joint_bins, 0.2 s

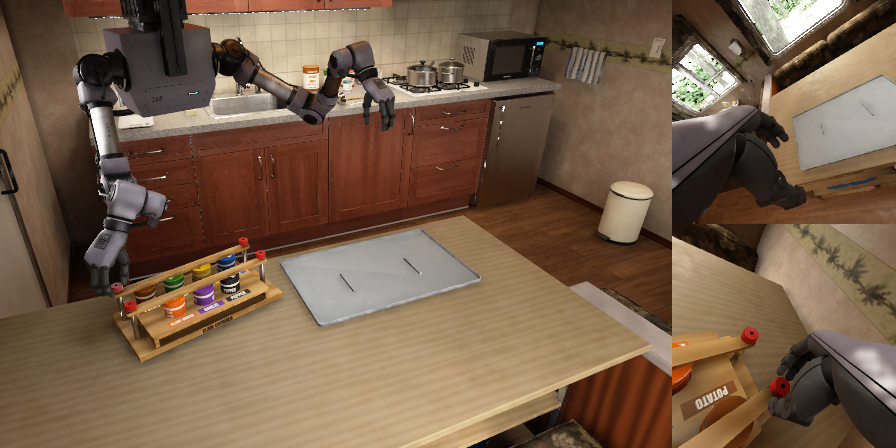R joints 20 6 89 -26 -88 54, 539 -401 965, -1 -1 -100, 51 -86 1, 32, tips 15 22 124, 22 69 125, 5 70 125, -11 41 61, -27 38 56. L joints 35 44 109 45 -101 14, 539 460 1214, 0 0 -100, -100 -1 0, 66, tips 15 -6 125, 24 -88 125, 5 -87 126, -11 -40 66, -27 -38 59. Torso joints 789. Base. Camera 1632 -601 1673, -68 56 -48, 63 78 1

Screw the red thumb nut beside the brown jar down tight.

112 149 153 184 152 61 85 128 128 128 128 128 128 128 127 128 128 127 131 128 127 130 128 128 128 128 128 128 176 128 128 128 128 128 128 128 128 128 128 128 128 128 128 128 128 128 128 128
